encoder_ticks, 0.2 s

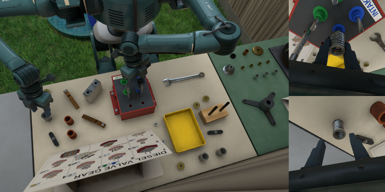R joints 86 100 -103 131 -115 72 -108, 315 -432 73, 20 -16 -97, 59 81 -1, 52. L joints 96 5 -96 116 -96 94 -40, 322 -23 138, 22 13 -97, -50 87 0, 29. Torso joints 394. Base. Camera 711 -156 881, -40 16 -90, 28 96 5
3022,3182,880,3535,737,2871,820,52,3143,2105,950,3363,951,3113,1598,29,394,0,0,2048

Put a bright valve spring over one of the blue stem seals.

3022,3182,880,3535,737,2871,820,52,3124,2102,926,3362,923,3097,1603,18,394,0,0,2048
